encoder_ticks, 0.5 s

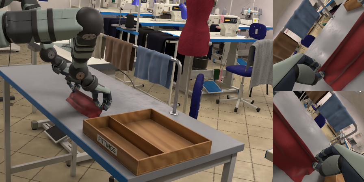R joints 105 33 49 112 38 42 -26, 529 -146 869, 13 0 -99, 99 6 13, 0, tips 14 38 102, 18 50 105, 4 48 104, -11 45 102. L joints 113 12 37 108 34 36 -6, 532 86 868, 12 -2 -99, -99 8 -12, 0, tips 14 -37 103, 18 -49 105, 4 -46 105, -10 -43 102. Torso joints 748. Base. Camera -175 -1245 1354, 59 75 -30, 80 -60 9
3238,2422,2608,3323,2476,2525,1754,0,14,38,102,18,50,105,4,48,104,-11,45,102,3329,2180,2470,3280,2432,2456,1977,0,14,-37,103,18,-49,105,4,-46,105,-10,-43,102,748,0,0,2048

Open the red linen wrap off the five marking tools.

3233,2402,2618,3301,2495,2497,1770,0,15,50,96,17,40,101,3,45,103,-11,45,102,3324,2162,2481,3257,2449,2423,1986,0,14,-51,96,17,-38,101,4,-42,103,-10,-43,102,748,0,0,2048
